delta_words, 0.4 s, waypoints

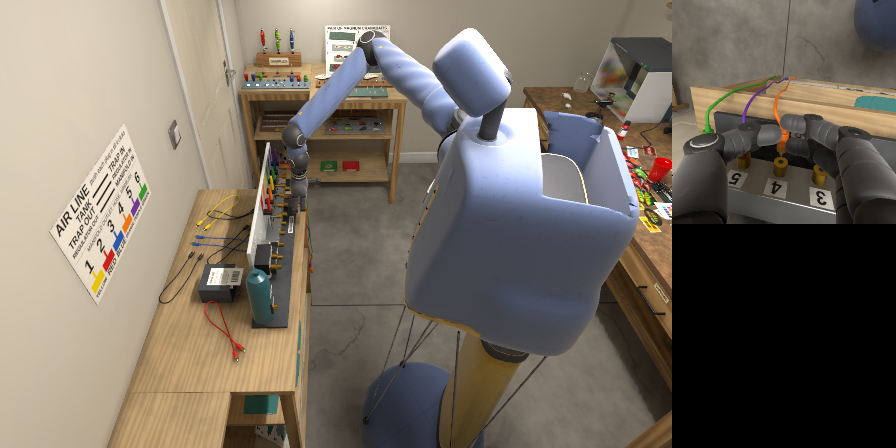R -155 1158 1338, -6 99 15, 5 15 -99, 0, tips 0 -14 160, 15 5 163, -15 13 162. Base. Camera 2076, 0 69 73, 100 0 0

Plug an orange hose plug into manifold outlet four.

R left 12 down 1 near 2 tipnear 2 close 1t500514491i500487491m500486493 B500500500
